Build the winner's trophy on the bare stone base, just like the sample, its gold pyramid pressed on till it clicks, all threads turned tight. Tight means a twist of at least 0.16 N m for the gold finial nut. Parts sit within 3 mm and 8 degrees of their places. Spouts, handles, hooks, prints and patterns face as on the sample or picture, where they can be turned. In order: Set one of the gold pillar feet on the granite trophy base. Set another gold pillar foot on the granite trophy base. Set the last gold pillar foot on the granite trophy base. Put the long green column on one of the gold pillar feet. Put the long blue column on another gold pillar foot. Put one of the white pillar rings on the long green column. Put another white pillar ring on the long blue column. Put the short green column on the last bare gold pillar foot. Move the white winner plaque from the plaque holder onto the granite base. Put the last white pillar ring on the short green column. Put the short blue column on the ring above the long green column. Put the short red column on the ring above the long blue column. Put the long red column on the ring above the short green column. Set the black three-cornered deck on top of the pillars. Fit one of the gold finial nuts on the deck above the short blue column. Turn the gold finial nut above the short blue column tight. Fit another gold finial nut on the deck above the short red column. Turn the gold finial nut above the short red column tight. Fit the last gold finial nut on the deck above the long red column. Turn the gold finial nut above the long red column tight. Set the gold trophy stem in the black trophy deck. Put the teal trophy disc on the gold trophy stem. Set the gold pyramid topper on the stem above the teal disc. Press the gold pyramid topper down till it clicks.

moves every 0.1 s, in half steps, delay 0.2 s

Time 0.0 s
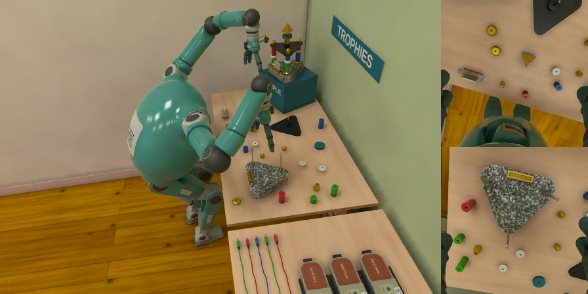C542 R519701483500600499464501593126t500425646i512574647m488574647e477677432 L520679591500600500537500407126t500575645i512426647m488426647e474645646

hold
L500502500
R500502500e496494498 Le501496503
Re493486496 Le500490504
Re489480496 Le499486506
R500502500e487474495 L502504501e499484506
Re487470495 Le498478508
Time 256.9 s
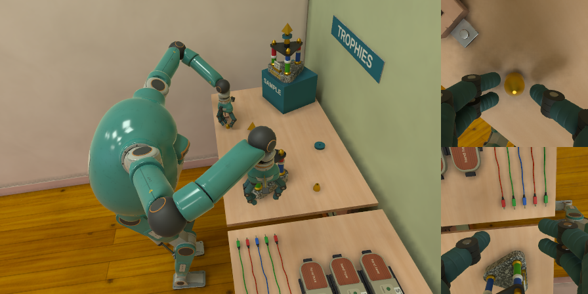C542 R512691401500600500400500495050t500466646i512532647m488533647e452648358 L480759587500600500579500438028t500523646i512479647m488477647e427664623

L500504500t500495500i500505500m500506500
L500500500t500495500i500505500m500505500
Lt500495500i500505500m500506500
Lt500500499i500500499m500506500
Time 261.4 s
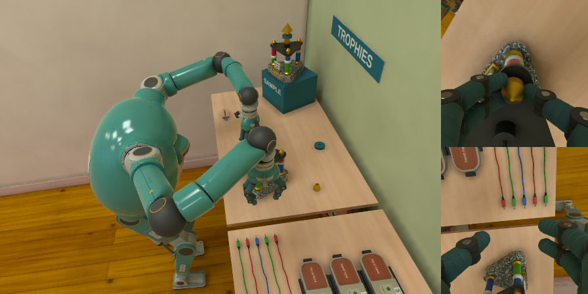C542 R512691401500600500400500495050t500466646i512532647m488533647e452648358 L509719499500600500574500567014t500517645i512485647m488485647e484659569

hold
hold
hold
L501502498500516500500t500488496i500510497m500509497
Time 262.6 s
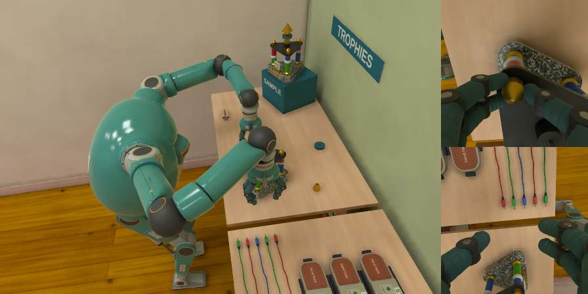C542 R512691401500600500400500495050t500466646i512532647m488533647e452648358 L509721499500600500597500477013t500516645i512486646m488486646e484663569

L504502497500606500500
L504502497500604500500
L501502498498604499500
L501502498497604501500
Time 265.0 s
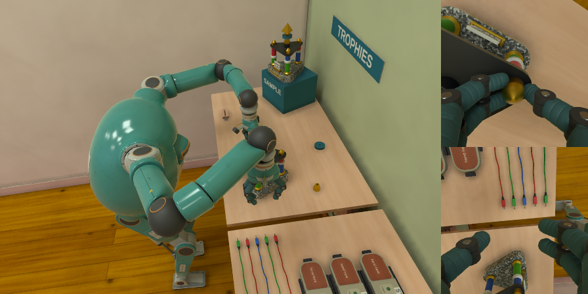C542 R512691401500600501400500495050t500466646i512532647m488533647e453648358 L509721499501600501449500586013t500517645i512486646m488486646e484668569

R526554557518500512500t500506500i500494500m500494500 L499500497500462500500t500502500i500498500m500498500
R530562566520500513500t500506500i500494500m500494500 L499502497500436500500t500503500i500497500m500497500
R531564572522500514500t500506500i500494500m500494500 L499502497500412500500t500503500i500496500m500496500e499492497
R531566572524500515500t500506500i500494500m500494500 L501500498500402500500t500504499i500495500m500494500
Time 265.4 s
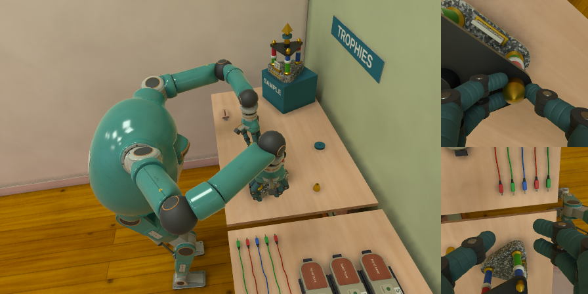C542 R517701413492599512400493494035t500473646i512525647m488526647e463653362 L509721499500600501430500572018t500519646i512485646m488484647e485668569

R530566574524500515500t500506500i500494500m500494500 L501498498500398500500t500502499i500496500m500495500
R530568574522500514500t500506500i500494500m500494500 L501502498500398500500t500501500i500497500m500497500
R531566572522500514500t500506500i500494500m500494500 L503500499500398500500
R531566572524500515500t500506500i500494500m500494500 L502500501500398500500
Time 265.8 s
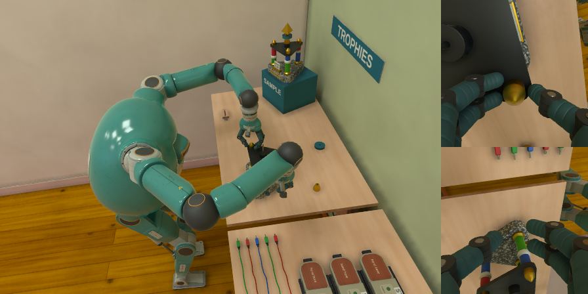C542 R523715429480594529402482492021t500481646i512518647m488519647e475661370 L509721498500600501400500506027t500523645i512480646m488479647e485667568

R530566574524500515500t500505500i500494500m500494500 L500500500500398500500
R529566573522500514500t500504498i500496499m500497499 L500500500500398500500e500490500
R530566571522500514500t500510496i500492497m500493497 L502500501500400500500
R527564567520500513500t500501500i500499500m500498500 L502498501500400500500
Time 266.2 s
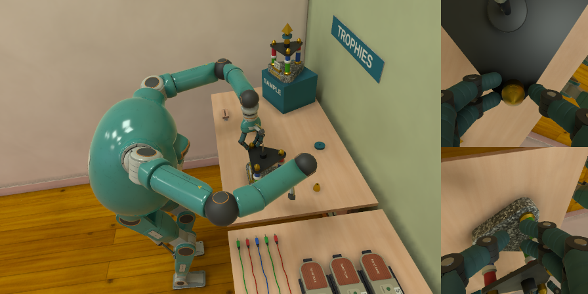C542 R530730446469584544405472488007t500487646i512511647m488512647e486674382 L509721498499600500425500434027t500523646i512479646m488478647e484666568

R524556561518500512500 L502500501500398500500
R518544546513502509500 L502500501500398500500
R511532534511502506500 L502500501500398500500
R498520529 L502500501500398500500
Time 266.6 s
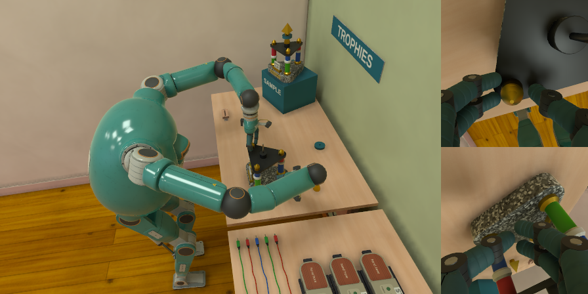C542 R535743460460573556408464483002t500490645i512509647m488510647e493686396 L509721498499600500492500400027t500523646i512479646m488478647e484665569

R485514531 L500500500502400501500
R479512534 L499500502502400501500e499484497
R475514534 L499500502501398498500
R479520525 L501500503501398498500
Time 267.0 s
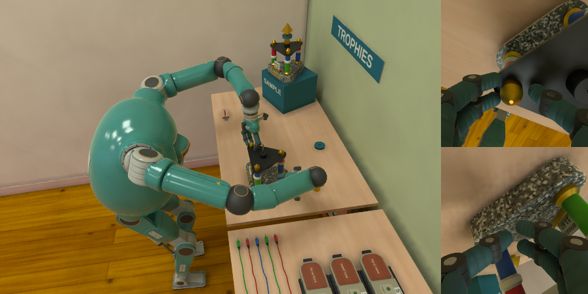C542 R534747467460570558409463482003t500489646i512509647m488510647e493689399 L509721498499600500563500422027t500523646i512479646m488478647e484664569

R489526517 L500500500500398500500
R495518509 L500500500500398500500
L499500502500398500500
L499500502500398500500
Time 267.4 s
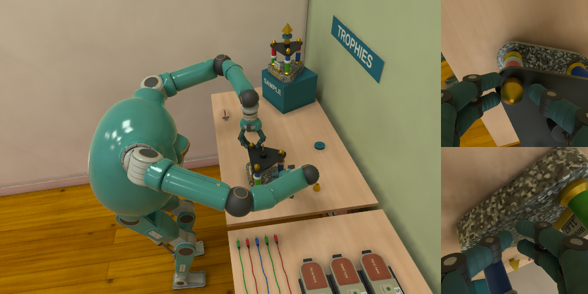C542 R530751472460571558409463482003t500489646i512509647m488510647e492692399 L509721499500600500599500489027t500523646i512479646m488478647e484662569

R500500500 L499500502500398500500
L498500499500398500500
L498500499500400500500
L498500499500400500500
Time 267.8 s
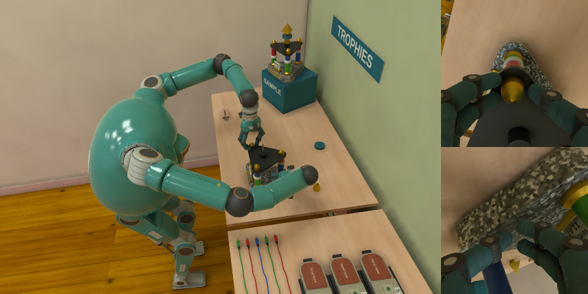C542 R530752473460571558409463482003t500489646i512509647m488510647e492692399 L509721499501600500579499561027t500523646i512479646m488478647e484661569

L497500501500406500500e498486499
L499500502500440500500
L500500500
L500502500500496500500
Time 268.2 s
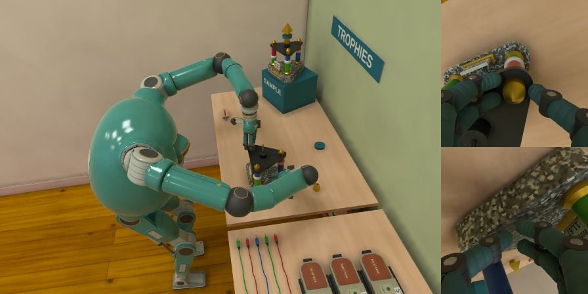C542 R530752473460571558409463482003t500489646i512509647m488510647e492692399 L509721499501600500521499598027t500523646i512479646m488478647e483659569

L500500500
hold
Lt500495500i500504500m500504500
L500500500500502500500m500505500
